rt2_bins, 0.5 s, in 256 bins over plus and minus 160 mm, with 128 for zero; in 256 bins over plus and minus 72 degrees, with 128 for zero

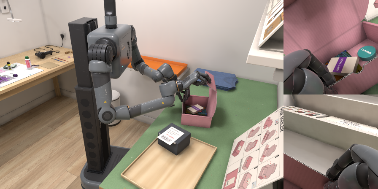R 589 -48 251, 92 21 -33, 34 0 94, 0, tips 16 42 122, 24 55 125, 6 55 124, -14 42 56. L 475 64 63, 14 -14 -98, -99 0 -14, 0, tips 17 -40 123, 24 -53 125, 6 -52 125, -13 -42 56. Base. Camera 461 -1123 741, -18 86 -49, 98 21 1

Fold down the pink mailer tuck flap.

0 125 128 120 128 130 128 254 128 128 128 128 128 128 128 128 128 128 128 128 128 128 128 128 128 128 255 128 128 128 128 128 128 128 128 128 128 128 128 128 128 128
